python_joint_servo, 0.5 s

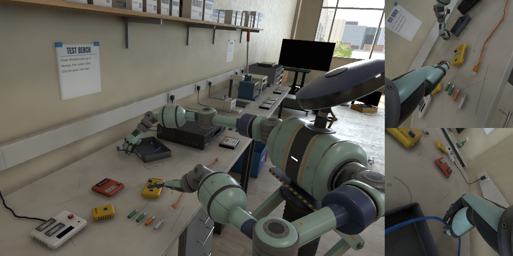R joints 80 64 -89 35 130 -53 -92, 602 -684 807, 24 -28 -93, 77 64 0, 8, tips 16 35 124, 24 59 126, 6 57 126, -10 40 66. L joints 84 14 -90 102 49 -56 23, 527 -125 848, 35 4 -94, -35 93 -9, 30, tips 55 -104 74, 27 -143 97, 4 -153 102, -17 -145 97. Torso joints 284. Camera 734 639 1460, -32 -88 -35, -95 32 7
right.servo_j([1.396, 1.119, -1.562, 0.606, 2.269, -0.933, -1.597])
right.gripper.move(0.008)
right.move_thumb(0.016, 0.035, 0.124)
right.move_index(0.024, 0.059, 0.126)
right.move_middle(0.006, 0.057, 0.126)
right.move_ring(-0.010, 0.040, 0.066)
left.servo_j([1.461, 0.249, -1.571, 1.781, 0.848, -0.985, 0.408])
left.gripper.move(0.030)
left.move_thumb(0.055, -0.104, 0.074)
left.move_index(0.027, -0.143, 0.097)
left.move_middle(0.004, -0.153, 0.102)
left.move_ring(-0.017, -0.145, 0.097)
torso.move(0.284)

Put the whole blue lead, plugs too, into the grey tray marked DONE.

right.servo_j([1.397, 1.120, -1.562, 0.607, 2.268, -0.933, -1.596])
right.gripper.move(0.000)
right.move_thumb(0.015, 0.043, 0.124)
right.move_index(0.023, 0.047, 0.125)
right.move_middle(0.006, 0.047, 0.126)
right.move_ring(-0.010, 0.040, 0.065)
left.move_index(0.027, -0.143, 0.096)
left.move_middle(0.005, -0.153, 0.102)
